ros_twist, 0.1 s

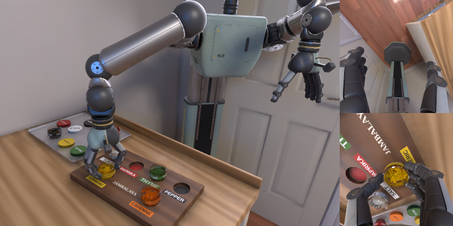R 457 -556 52, 1 0 -100, 23 -97 0, 51, tips 0 -36 145, 23 25 147, 0 34 147, -23 23 147. L 482 57 275, 0 0 -100, 0 -100 0, 126, tips 0 76 145, 23 -74 147, 0 -74 147, -23 -74 147. Base. Camera 1079 -522 502, -89 23 -39, 23 97 5

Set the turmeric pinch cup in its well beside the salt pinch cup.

right_twist: {linear: {x: 0.001, y: 0.003, z: 0.006}, angular: {x: 0.00, y: 0.00, z: 0.00}}
right_gripper: {position: 0.069}
right_thumb: {thumb_x: 0.000, thumb_y: -0.035, thumb_z: 0.000}
right_index: {index_x: 0.000, index_y: 0.066, index_z: 0.000}
right_middle: {middle_x: 0.000, middle_y: 0.030, middle_z: 0.000}
right_ring: {ring_x: 0.000, ring_y: 0.071, ring_z: 0.000}
left_twist: {linear: {x: 0.000, y: 0.000, z: 0.000}, angular: {x: 0.00, y: 0.00, z: 0.00}}
left_gripper: {position: 0.126}
left_thumb: {thumb_x: 0.000, thumb_y: 0.000, thumb_z: 0.000}
left_index: {index_x: 0.000, index_y: 0.000, index_z: 0.000}
left_middle: {middle_x: 0.000, middle_y: 0.000, middle_z: 0.000}
left_ring: {ring_x: 0.000, ring_y: 0.000, ring_z: 0.000}
cmd_vel: {linear: {x: 0.000, y: 0.000}, angular: {z: 0.00}}
